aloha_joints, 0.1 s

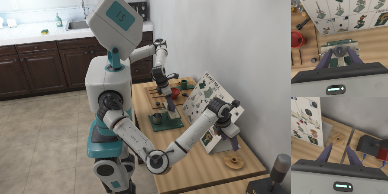R joints 62 51 -33 93 -111 99 6, 573 -334 181, 39 16 -91, 36 -93 0, 60. L joints 100 23 -94 126 -101 92 111, 378 60 113, 32 5 -95, 14 -99 0, 64. Torso joints 391. Base. Camera 171 -1033 924, 4 83 -56, 100 -7 -3
[1.737, 0.399, -1.638, 2.195, -1.754, 1.601, 1.939, 0.50, 1.080, 0.885, -0.576, 1.624, -1.946, 1.727, 0.099, 0.47, 0.391, 0.000, 0.000, 0.000]

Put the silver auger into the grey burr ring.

[1.746, 0.399, -1.628, 2.194, -1.741, 1.608, 1.936, 0.50, 1.080, 0.885, -0.576, 1.624, -1.946, 1.727, 0.099, 0.47, 0.391, 0.000, 0.000, 0.000]
